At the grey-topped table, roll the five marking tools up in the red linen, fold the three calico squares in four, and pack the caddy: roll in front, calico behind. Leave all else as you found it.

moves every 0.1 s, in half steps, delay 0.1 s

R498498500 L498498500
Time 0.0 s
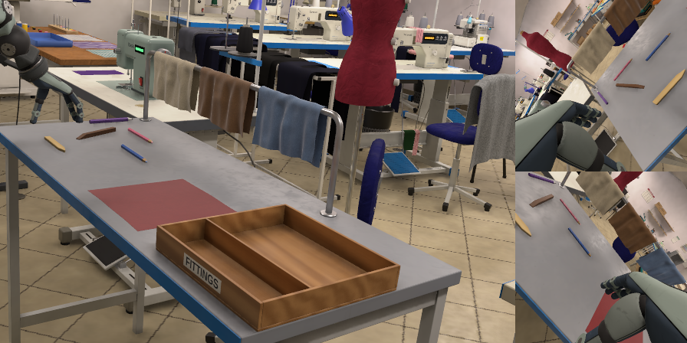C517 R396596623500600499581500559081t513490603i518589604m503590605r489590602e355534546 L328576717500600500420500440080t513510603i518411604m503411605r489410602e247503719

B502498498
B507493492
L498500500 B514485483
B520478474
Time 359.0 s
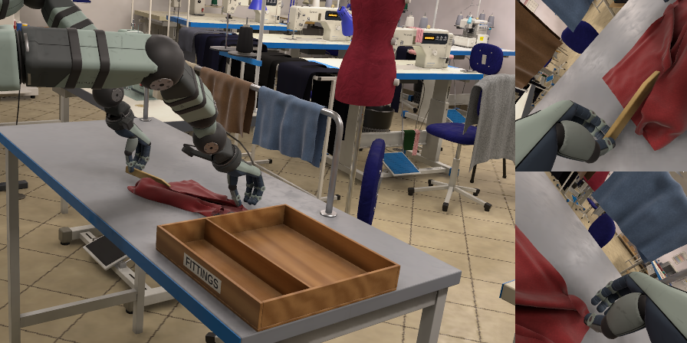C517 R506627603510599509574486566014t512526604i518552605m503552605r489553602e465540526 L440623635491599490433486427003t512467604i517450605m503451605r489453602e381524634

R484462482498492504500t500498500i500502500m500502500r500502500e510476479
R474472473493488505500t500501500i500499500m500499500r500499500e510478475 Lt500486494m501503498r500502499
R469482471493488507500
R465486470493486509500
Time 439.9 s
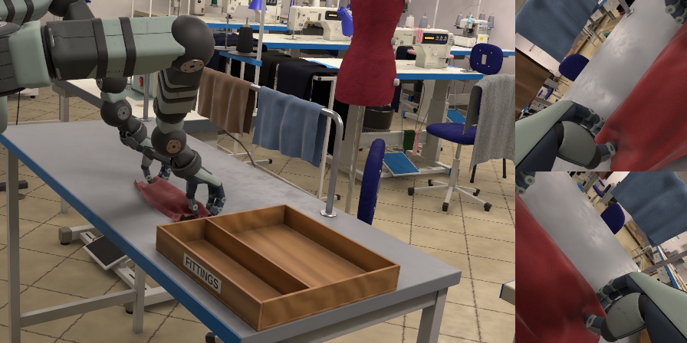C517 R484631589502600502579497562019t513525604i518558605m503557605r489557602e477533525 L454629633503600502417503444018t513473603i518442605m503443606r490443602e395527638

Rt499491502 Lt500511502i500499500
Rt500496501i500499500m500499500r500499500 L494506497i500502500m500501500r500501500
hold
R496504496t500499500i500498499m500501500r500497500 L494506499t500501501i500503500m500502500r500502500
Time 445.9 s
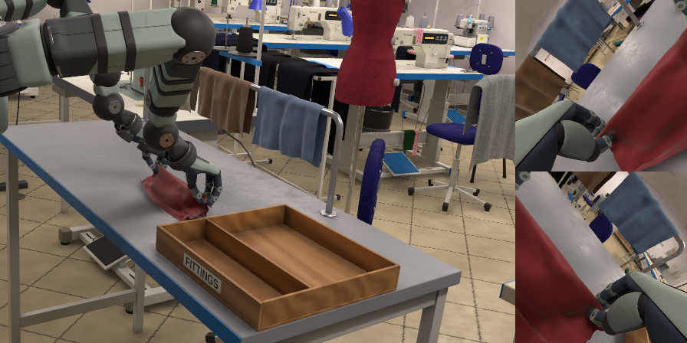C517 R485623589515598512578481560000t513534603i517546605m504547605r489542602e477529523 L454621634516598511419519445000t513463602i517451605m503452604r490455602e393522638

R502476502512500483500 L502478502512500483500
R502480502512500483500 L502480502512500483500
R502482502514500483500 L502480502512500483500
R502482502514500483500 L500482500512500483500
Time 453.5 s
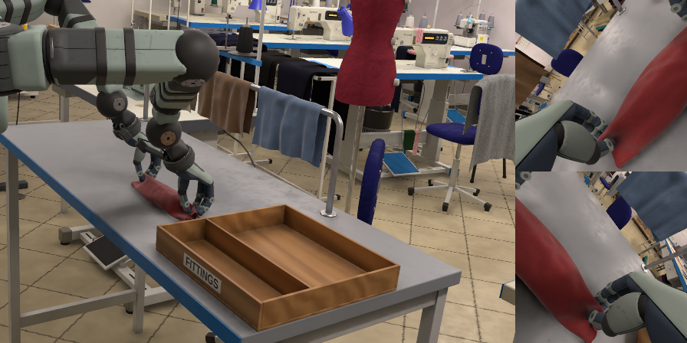C517 R479629584495600497579506562008t512530604i518550605m504550605r489551602e479538519 L448627629495600497417494444010t512471604i517449606m503449605r490449602e390527642

Rt500494500i500505500m500505500r500505500 L500496500t500504500i500496500m500496500r500496500
R500494500t500499500i499500500m500501500r500501500 L500494500500498498500t500501500i500499500m500499500r500499500
R500490500502498498500t500497500i500503500m500504500r500504500 L500492500502498498500t500504500i500496500m500496500r500495500
R500486500502498496500t500499500i500501500m500501500r500501500 L498486500502500496500t500501500i500499500m500499500r500499500
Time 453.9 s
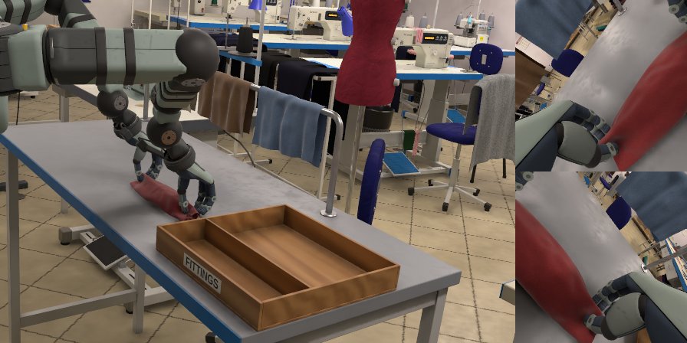C517 R479628585495600497579506562017t512525605i518554605m504554605r489554602e479537518 L449626630495600497418495444016t513475605i517446605m503446605r490446602e390527642

R500482500502500496500t500496500i500505500m500505500r500505500 L498482500502500496500t500504500i500496500m500496500r500496500e493500505
R498478500502500496500t500499500i500501500m500501500r500501500 L498480502502500496500t500501500i500499500m500499500r500499500e494496503
R498478500505500494500t500496500i500504500m500504500r500503500 L500478500502500496500t500504500i500496500m500496500r500496500e496490500
R498480500t500494500i500505500m500505500r500505500 L500478500502500496500t500506500i500494500m500494500r500495500
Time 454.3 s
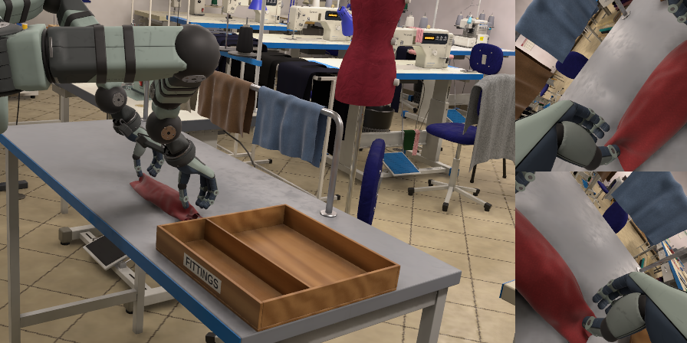C517 R479624585498600499578502562022t512522605i518557605m504557605r489558602e479535517 L449622630498600499417498444022t512478605i517443605m503443605r489443602e388525643

R498486500 L498486498502500498500r500495500
hold
hold
L498500500
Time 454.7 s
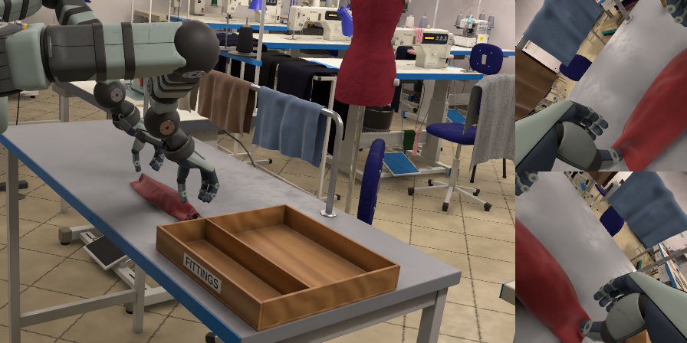C517 R479622585499600500578501562033t512517605i518562605m504562605r489562602e479534517 L449620630499600500417499444033t512483605i517437605m503437605r489437602e388524643

hold
hold
hold
R502488502505500494500 L504486500503500494500
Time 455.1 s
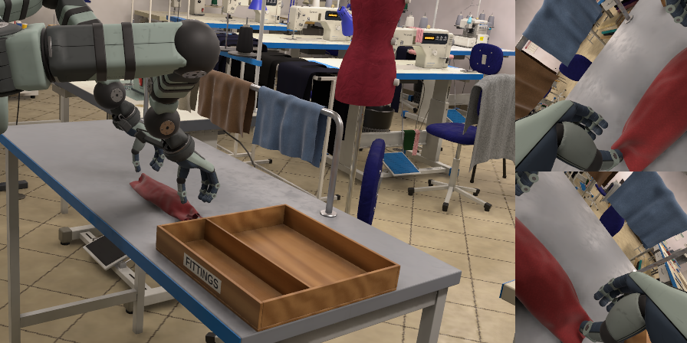C517 R479622585499600500578501562033t512516605i518562605m504562605r489563602e479534517 L449620630499600500417499444034t512484605i517437605m503437605r489437602e388524643

R507474507507500489500 L512474503507500489500
R513458511512502483500 L520458506512500483500
R517448514514502481500e499486490 L522450506514500479500
R519444516516500479500 L525444506514500477500
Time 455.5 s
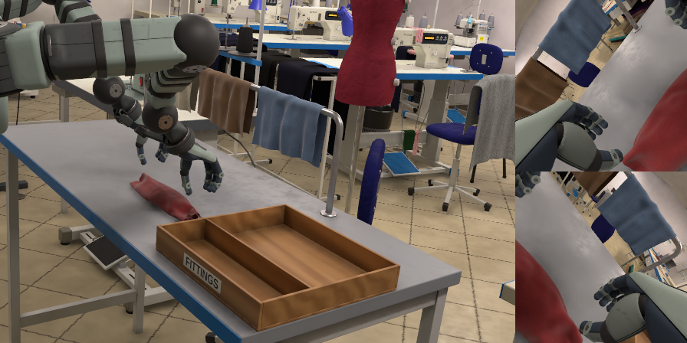C517 R483615588510599508578487561033t512516605i518562605m504562605r489563602e479531516 L453612632511599508418513444034t512484605i517437605m503437605r489437602e388520642

R519444516516500477500 L525446506514500477500
R517452514514500481500 L524452506514500481500
R513460511511500485500 L518460506511500485500
R509470509509500489500 L514472503507500487500
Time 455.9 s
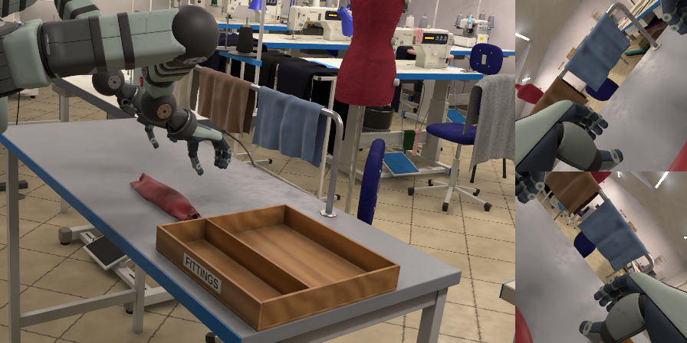C517 R487604591524595518575470559033t512516605i518562605m504562605r489563602e478528515 L459602633524595517421530446034t512484605i517437605m503437605r489437602e388516640

R503478506507500491500 L508480503505500490500
R502488502 L502488502
L500494500502500498500
hold
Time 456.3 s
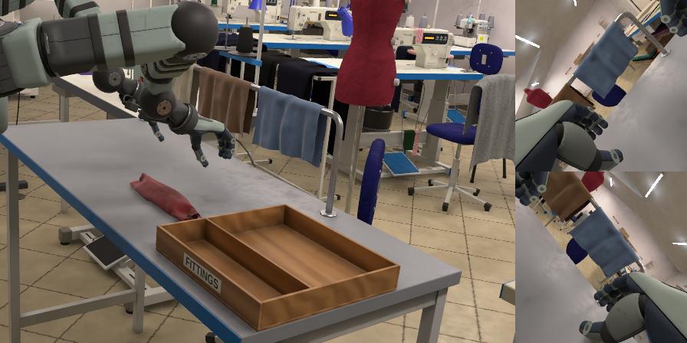C517 R488601592527594521574466558033t512516605i518562605m504562605r489563602e478527515 L461599634529594519422535447034t512484605i517437605m503437605r489437602e388515639

L498500498
B501500500
R496498500 B507498500
B518494499
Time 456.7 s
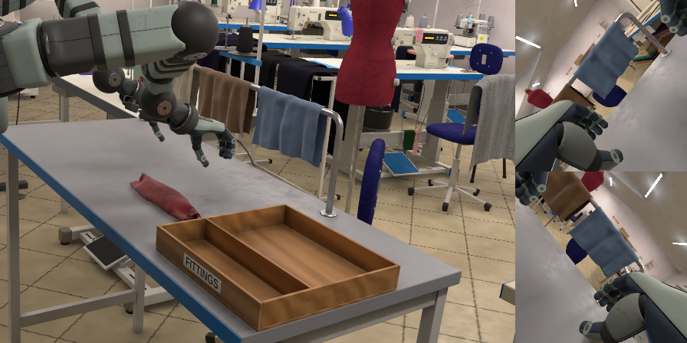C517 R489601592528594521574465558033t512516605i518562605m504562605r489563602e479527515 L461599634529594520422535447034t512484605i517437605m503437605r489437602e389515640

B529489498
B538486498
B542485498
B541486498
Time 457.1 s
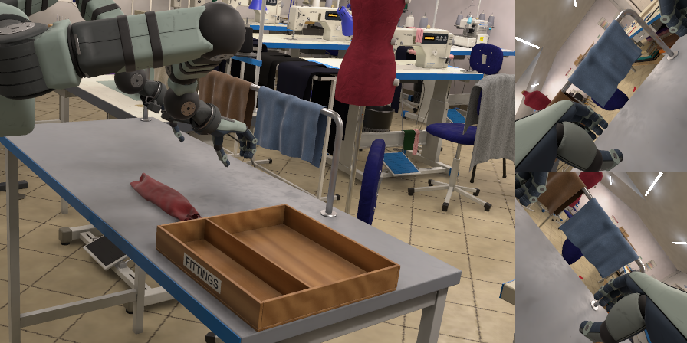C517 R505602597527594521574466558033t512516605i518562605m504562605r489563602e494527519 L478600639529594519422534448034t512484605i517437605m503437605r489437602e405516644

B536487498
B527490499
B514495499
hold
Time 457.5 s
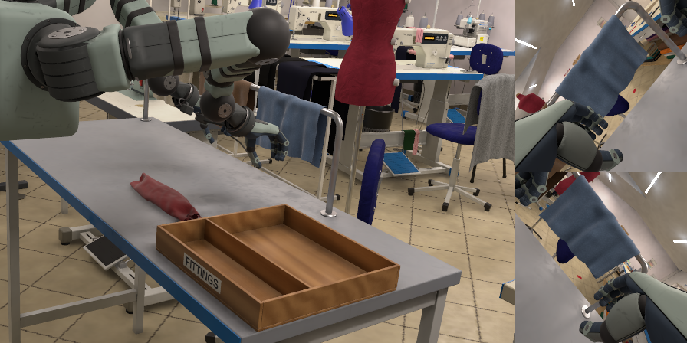C517 R518602600527594521574466557033t512516605i518562605m504562605r489563602e506526522 L491600642529594519422534448034t512484605i517437605m503437605r489437602e417515647

hold
hold
hold
hold
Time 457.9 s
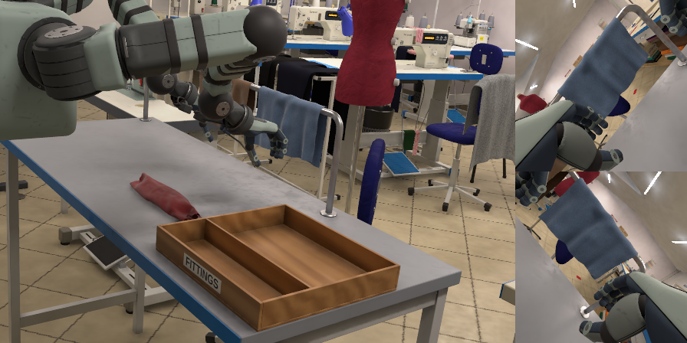C517 R516601599528594521574465557033t512516605i518562605m504562605r489563602e506527522 L489599641529594519422535448034t512484605i517437605m503437605r489437602e417515647

hold
hold
hold
R498488502500500500500 L498494500502500498500
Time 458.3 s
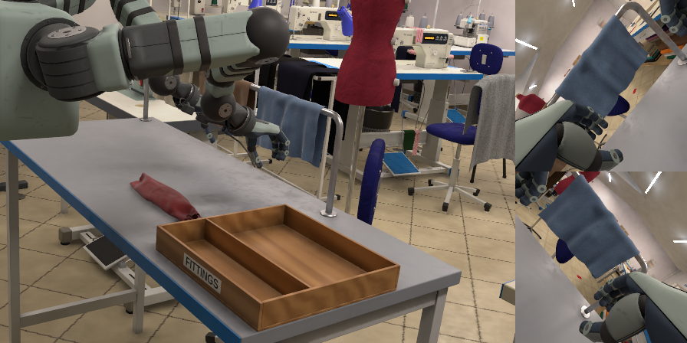C517 R517601600527594521574466557033t512516605i518562605m504562605r489563602e506527522 L490599641529594519422535448034t512484605i517437605m503437605r489437602e417515647

R504480504498500502500 L502490502502500496500
R507472509498500504500 L504484504505500494500
R507464511495500506500i500501500m500501500 L505478507505498492500
R511450513495500508500 L507474507507498489500
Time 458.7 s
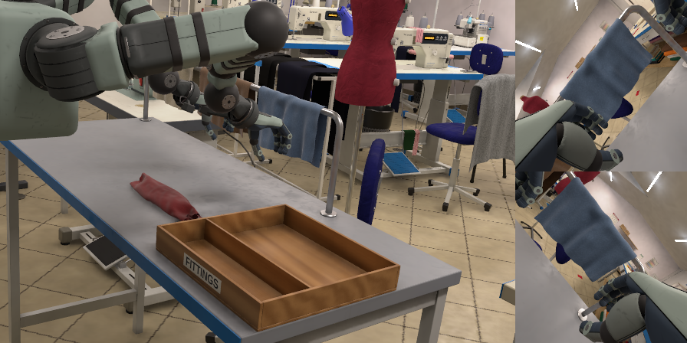C517 R519596601525595519575469558033t512516605i518562605m504562605r489563602e505523522 L491596643532592522424539449034t512484605i517437605m503437605r489437602e417514647

R512442517495500510500 L507470509507498487500
R514440517493502507500 L507468509507498489500
R514440517493500507500t500499500r500501500 L511464511509498487500r500499500
R516442520493500509500e491480507 L515458511512500483500
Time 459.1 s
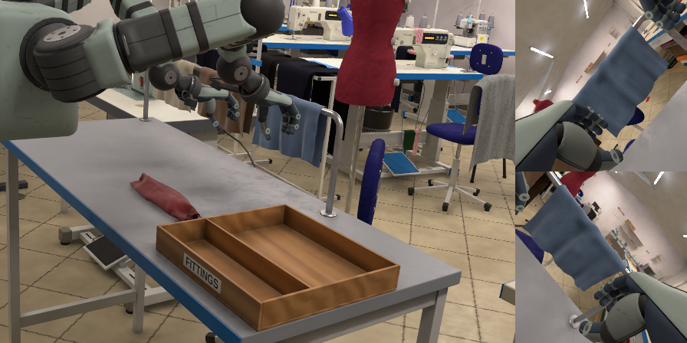C517 R522584605519597514577476559035t512516605i518563605m504563605r489563602e503516522 L494589645540587528428549450034t512484605i517437605m503437605r489437602e416512646

R518444520495500510500 L515454513514498481500
R520446522493500511500 L517452516514498479500
R524450526491500513500 L519452516514498479500
R527454531489500515500 L517452516512500481500
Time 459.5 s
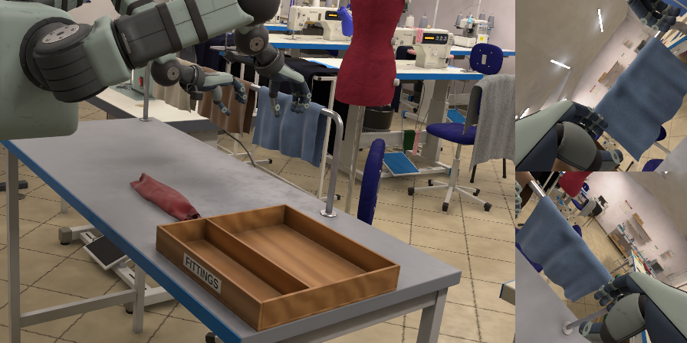C517 R527573610511599508579486560035t512515605i518563605m504563605r489563602e500511526 L499579649552577537437564456034t512484605i517437605m503437605r489436602e416510645

R531460533486500517500 L515458515512500483500
R533462535486500521500 L513466513510500485500
R533468533486500521500 L511474509509500487500
R528480527488500517500 L511482509507500489500
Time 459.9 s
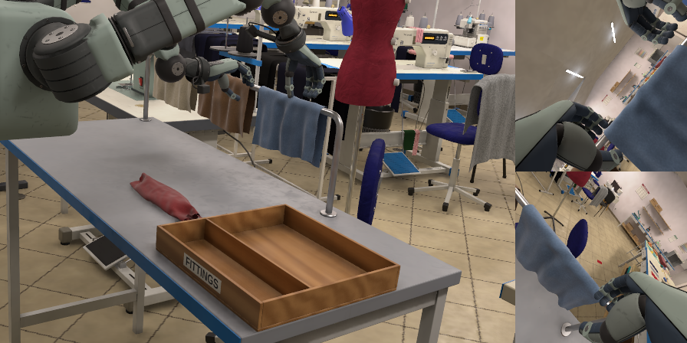C517 R535565617497600497580504560035t512515605i518563605m504563605r489563602e493510541 L502571652560568542445574461034t512484605i517437605m503437605r489436602e416508644

R524492518491502513500 L511484509507500489500
R523494514493502511500e440536597 L511486509507500489500
R521498516495500508500 L515492511507500493500
R518498522 L521498516505500494500
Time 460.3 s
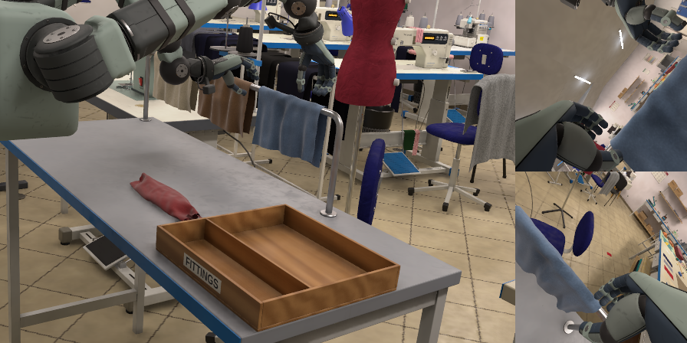C517 R540564622488599490579516559035t512515605i518563605m504563605r489563602e482517560 L506569655565561546450579465034t512484605i517437605m503437605r489436602e418507641

R516508520498500502500 L524502518502500496500
R517518510495500506500 L525506516502500496500
R516524502 L521508512502500496500
R510520499498500504500 L515508510
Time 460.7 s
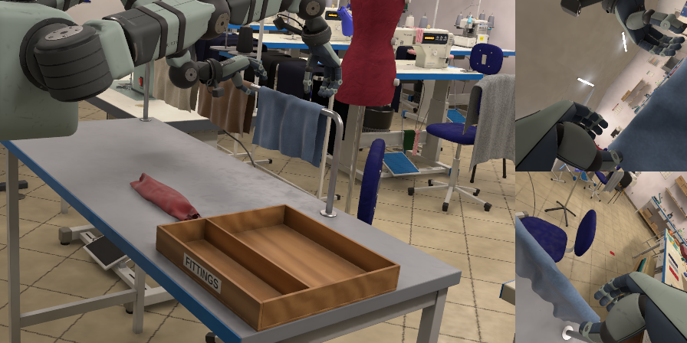C517 R544568626485598488578519559035t512515605i518563605m504563605r489564602e481526565 L511570659567558547453581466034t512484605i517437605m503437605r489436602e422508637

R504512498 L509504507502500498500
hold
hold
hold
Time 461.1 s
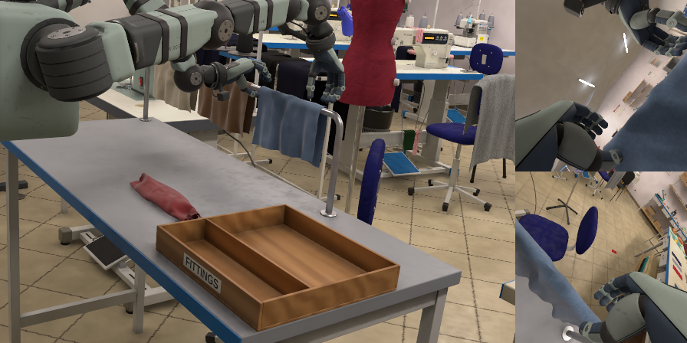C517 R545569626484598487578521559035t512515605i518563605m504563605r489564602e482528564 L512570661567557547453582467034t512484605i517437605m503437605r489436602e424509636

R497500494
hold
hold
hold
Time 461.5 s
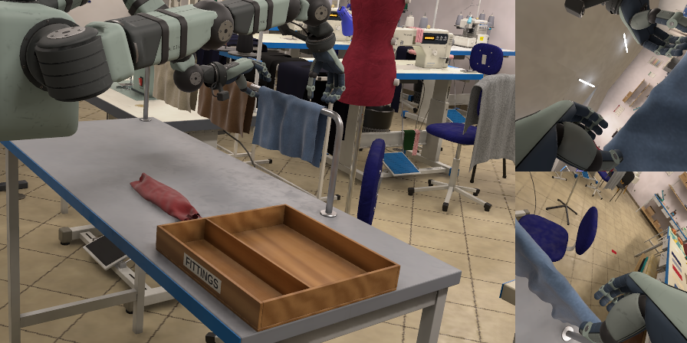C517 R545569626484598488578520559035t512515605i518563605m504563605r489564602e482528564 L512570661567557547453582467034t512484605i517437605m503437605r489436602e424509636

R495502493 L500502500
R495506493e502498498 L502504502
R495512493e502492496 L506506503
R495514493e502492496 L508506503
R495516493e502500498 L508508505
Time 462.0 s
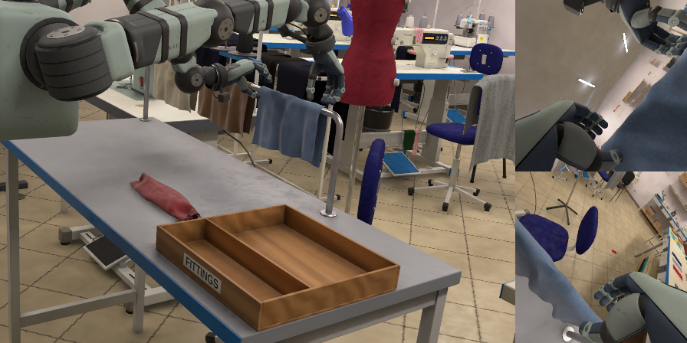C517 R545571626484598488578520559035t512515605i518563605m504563605r489563602e482526564 L514572661567557547453582467034t512484605i517437605m503437605r489436602e425510636

R495516493e502502498 L508506505
R494514495e500508500 L506506503
R494508495e502512502 L502504502
Re504506500 L500502500
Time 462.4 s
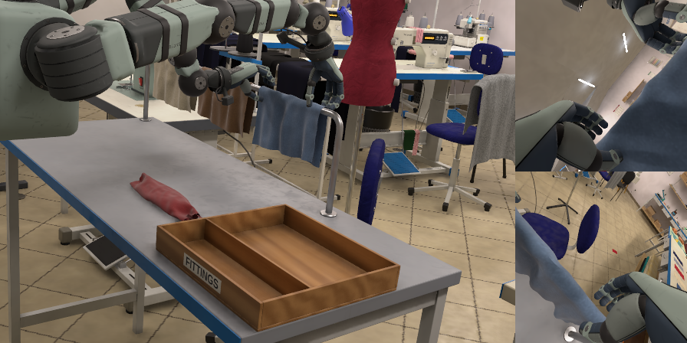C517 R545575626484598488578520559035t512515605i518563605m504563605r489564602e483526563 L515573663567557547453582467034t512484605i517437605m503437605r489436602e426511635

hold
R497498494 L498498498
hold
hold
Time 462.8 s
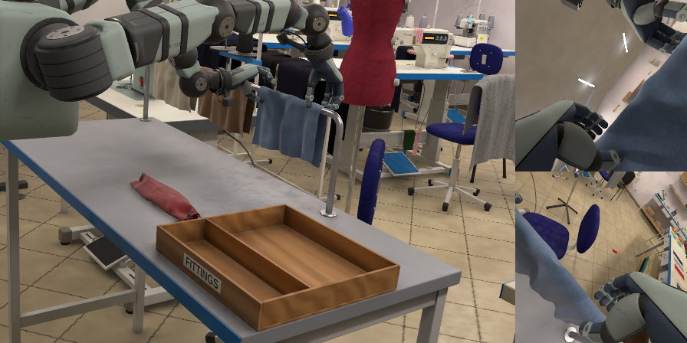C517 R545575626484598488578520559035t512515605i518563605m504563605r489564602e483526563 L516574663567557547453582467034t512484605i517437605m503437605r489436602e427512635

hold
hold
R493500493
R491498491
hold
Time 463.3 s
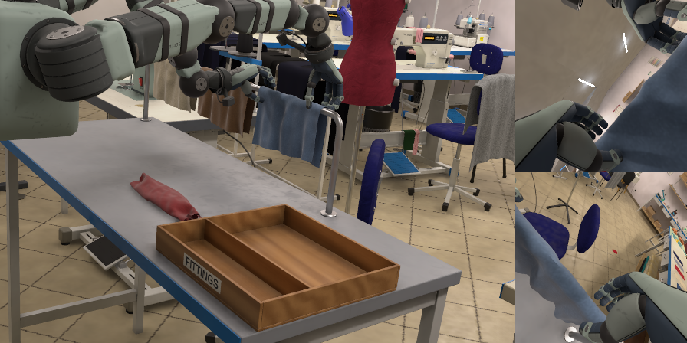C517 R545575626484598488578520559035t512515605i518563605m504563605r489564602e483524563 L516574663567557547453582467034t512484605i517437605m503437605r489436602e427512635

hold
R497500494
hold
Rt500503500i500497500m500498500r500498500 Lt500497500i500503500m500502500r500502500
Rt501502500i500499500m500499500r500496500 Li500502500m500501500r500504500
Rt501506499i500497499m500498499 Lt501494499i500504499m500502499r500504500
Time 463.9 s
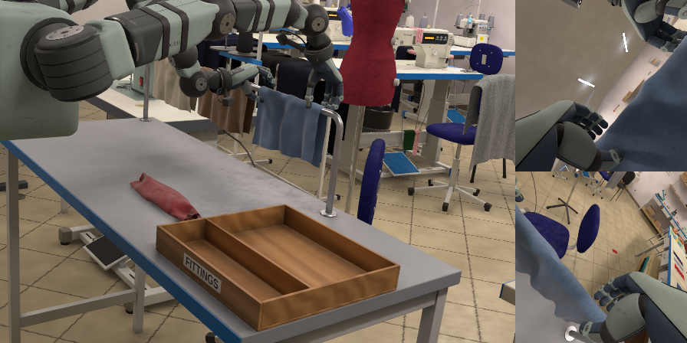C517 R545575625484598488578520559032t512517605i518561605m504562605r489562602e483524563 L516574663567557547453582467031t512482605i517439605m503438605r489438602e427512635

Rt500502500i500498500m500498500r500499500 Lt500498500i500502500m500503500
Rm500499500r500499500 Lt500497500i500502500m500501500
Rt500504500i500497500m500499500 Lt500496499i500502500m500501500r500505500
Rt500501500i500499500m500499500r500498500 Lt500498500m500502500r500502500
Ri500499500m500498500r500497500 Lm500501500r500504500
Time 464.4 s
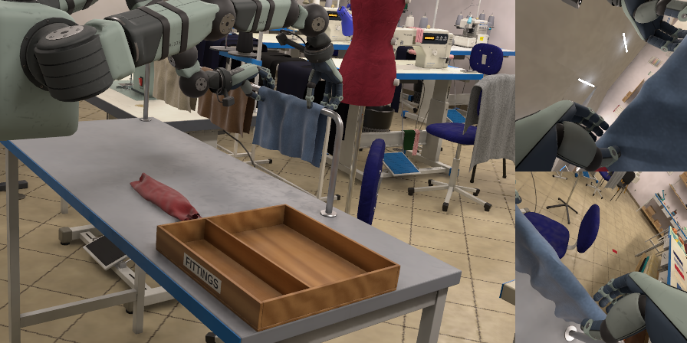C517 R545575625484598488578520559026t513521604i518559605m504560605r489560602e483524563 L516574663567557547453582467024t513478604i517442605m503440605r489442602e427512635

Rt500503500i500498500 Lt500497500i500502500m500501500r500503500
Rt500501500i500499500 Lt500496499i500503500m500501500r500504500
Lt500496499
Rt500504499i500497500m500498500 Li500502500m500502500r500502500
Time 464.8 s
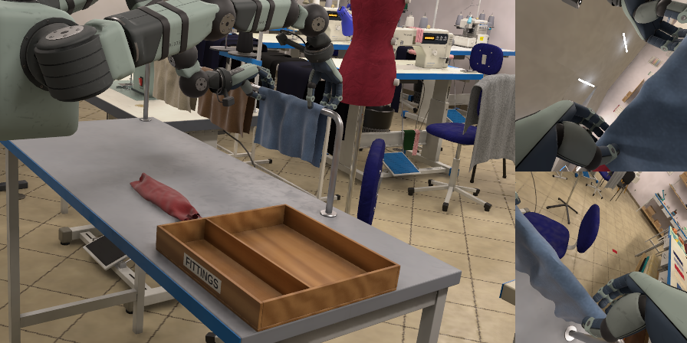C517 R545575625484598488578520559023t513522604i518557605m504559605r489557602e483524563 L516574663567557547453582467019t513475604i517444605m503442605r489446602e427512635

Rt500501500i500499500r500498500 Lt500498500i500502500
Rt500502500i500497500m500495500r500497500 Lt500498500m500502500r500502500
Rt500502500m500499500r500495500 Lt500498500
Rt500505499i500497499m500499499 Lt500498500i500502500m500502500r500503500
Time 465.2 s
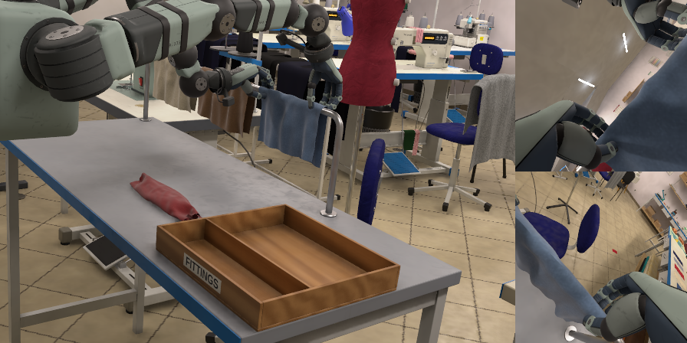C517 R545575625484598488578520559019t513524604i518555605m504556605r489555602e483524563 L516573663567557547453582467015t513473603i517446605m503444605r489447603e427512635

Rt500499500i500499500m499500500r500499500 Lt500497500
Rt500502500i500497500m500498500r500497500 Li500503499
Rt500498501i500499500m500499501r500501500 Lt500496499i500503499m500502500r500503499
Rt500500501r500499500 Lr500504499
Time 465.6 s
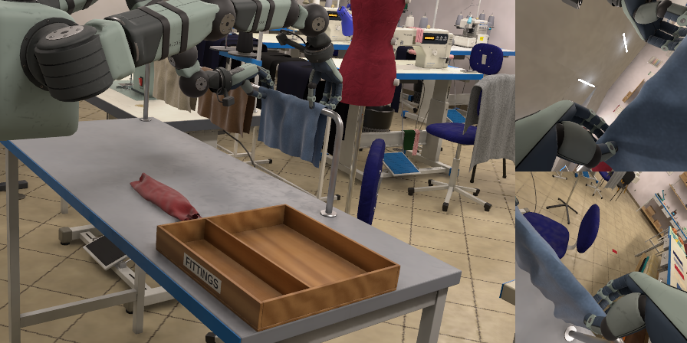C517 R545575625484598488578520559017t513526604i518555606m503555605r489553603e483524563 L516573663567557547453582467014t513473604i517447605m503445605r489448603e426511635

Rt500504499i500496499m500498499r500496499
Rt500503500i500495500m500496500r500495500 Li500503499
Rt500505500m500494500r500494500
Ri500494500r501493499
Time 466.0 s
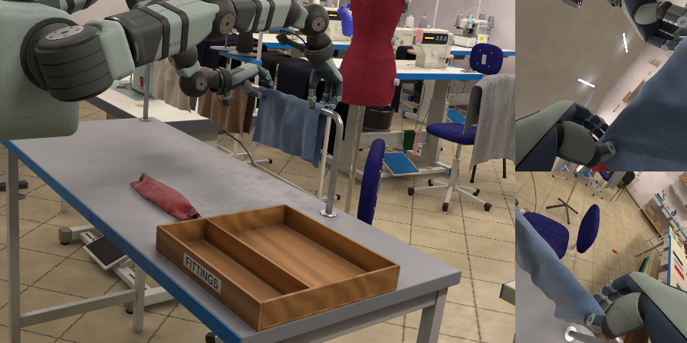C517 R545575626484598488578520559015t513527604i518554606m503554606r489552603e483524563 L516573663567557547453582467013t513473604i517447605m503446605r489448603e426511635

Rt500506500i500492499m500493499r501492499
Rt500502499i500491499m500497498r501497499
Rt500507498i499493498m500495498r500496498
Rt500511497i499491497m500494498r500495498
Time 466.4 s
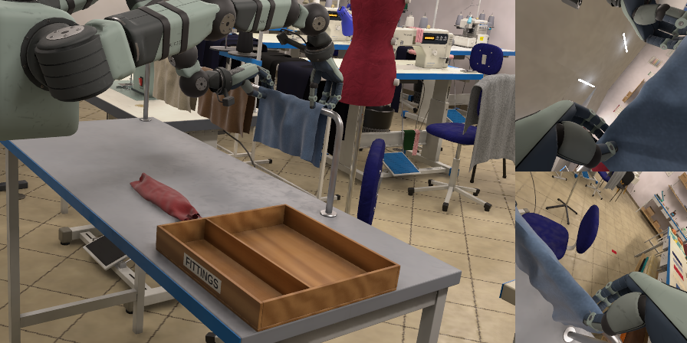C517 R545574626484598488578520560014t513526605i518553607m503552606r489550604e483524563 L516573663567557547453582467013t513473604i517447605m503446605r489448603e426511635

Rr500496499
Rr501497499
hold
hold
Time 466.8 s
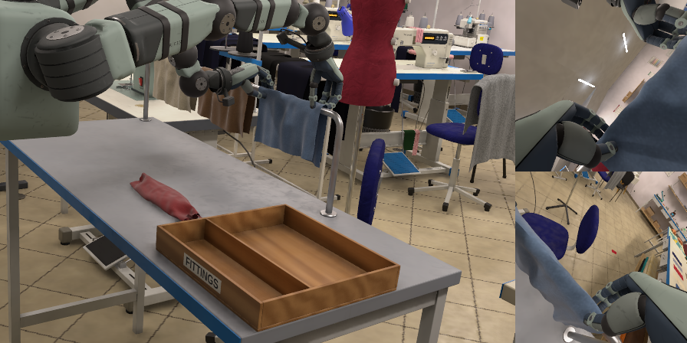C517 R545574626484598488578520560013t513527605i518553607m503552607r489549603e483524563 L516573663567557547453582467013t513473604i517447605m503446605r489448603e426511635

hold
hold
hold
hold
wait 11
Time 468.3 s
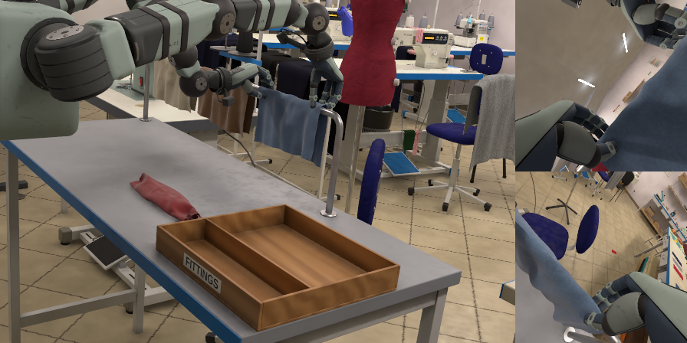C517 R545574626484598488578520560012t512528605i518553607m503552607r490549603e483524563 L516573663567557547453582467013t513473604i517447605m503446605r489448603e426511635

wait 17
Rt501511497i500491497 Lt500495498i500503499m500502499
R494508495
Lt500495499
Rt501512496i499491497
R492506495m500494497
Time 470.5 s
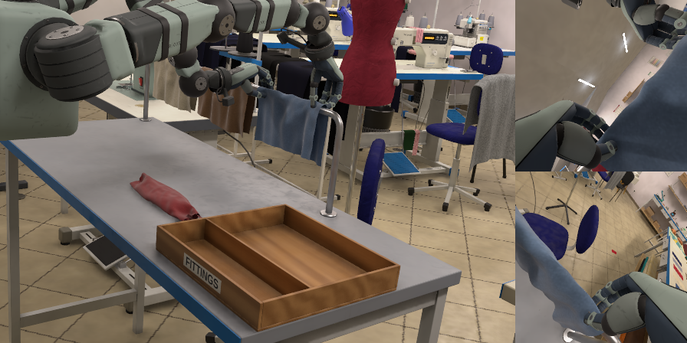C517 R545574626484598488578520560012t512528605i518552606m503552607r490548603e483525563 L515573663567557547453582467012t513472603i517448605m503447605r489449603e426511635

L498498498
R494506495
Rt501507498m501496499 L498498498
R495508493i500495499 L498498498i500503500
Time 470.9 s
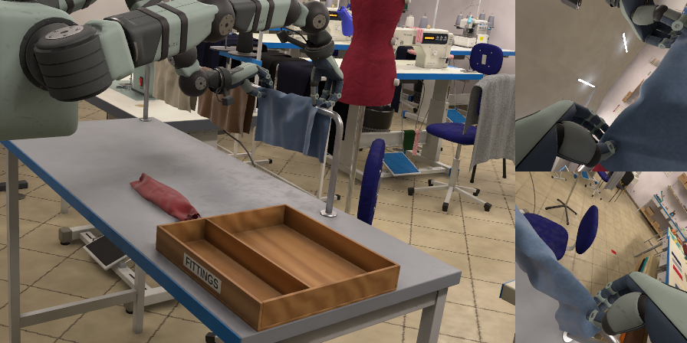C517 R545573626484598488578520559002t513534603i517547605m503549605r490547602e483525563 L515573663567557547453582467011t513471604i517448604m503447605r489449603e426511635

R495506493t501505499 L496498498
R494506495r500499500 L496498498
Lt500496499i500503499
R492504495t500505498 L496496496t500495499i500504499m500501500
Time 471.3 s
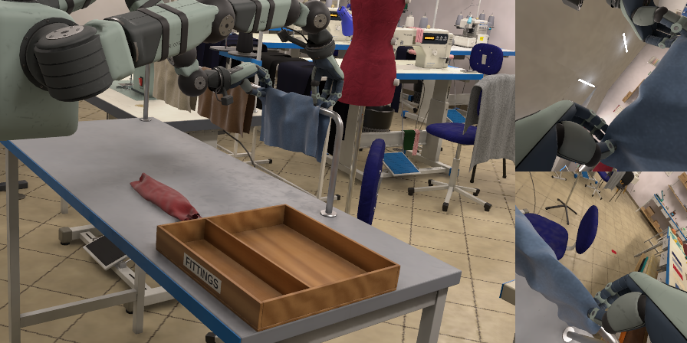C517 R545573626484598488578520559000t513535603i518547605m504548605r490546602e483526563 L515573662567557547453582467009t513470603i517449605m503448604r489450602e426511635

Rm500497499 Lr501502499
R494502495r500499500
L496498498t501497499i500503499m500501500
R494500495 L496496496m500502500
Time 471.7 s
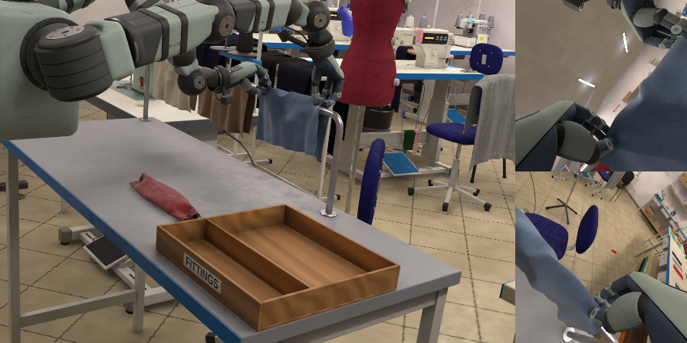C517 R545573626484598488578520559000t513535603i518547605m504548605r490546602e483526563 L514572662567557547453582467004t513467603i518451604m503449604r490452601e426510635

Lr500499500
R494498495r500499500
L496496498t500498500
R495496493
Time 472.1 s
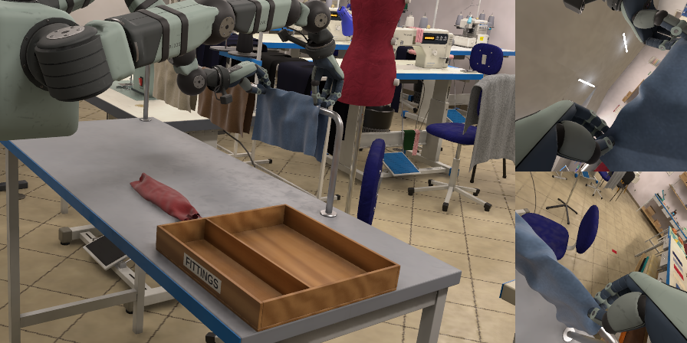C517 R545573626484598488578521559000t513535603i518547605m504547605r490545602e483526563 L514572662567557547453582467001t514465602i518453604m503450604r490452601e425510636

L496496496
R497496494r500499500 L496496496i500502500
R496496496 L494496497t500498499m500501500
R496496496 L494496497
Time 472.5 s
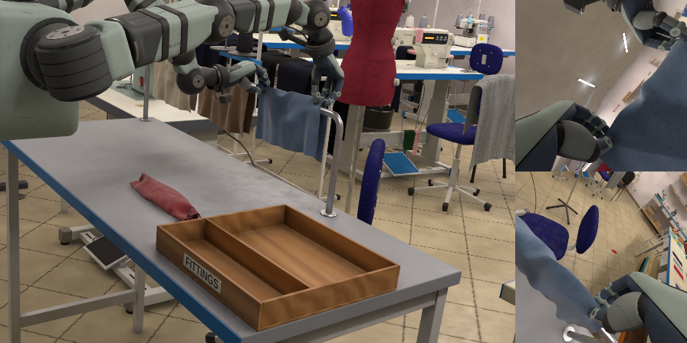C517 R545572626484598488578520559000t513535603i518546605m504547605r490544602e483526563 L514572661567557547453582467001t514465603i518452604m503450604r490451601e425510636

R494494495
Rr500499500 L496496496
R497494494 L494496495
R497496494
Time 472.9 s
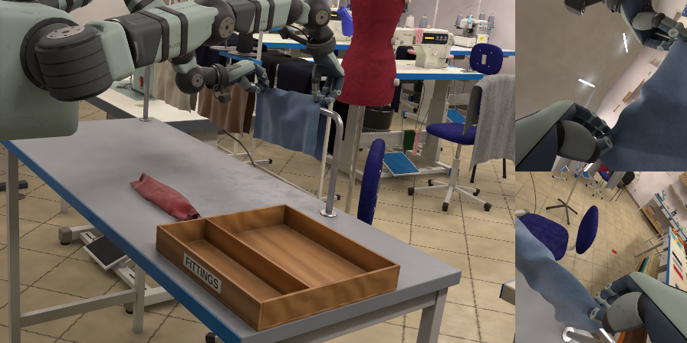C517 R545571626484598488578520559000t513535603i518546605m504547605r490543602e483527563 L513571661567557547453582467000t513465603i518453604m503451604r490451601e424509636

hold
Rr500499500
L498498498
hold
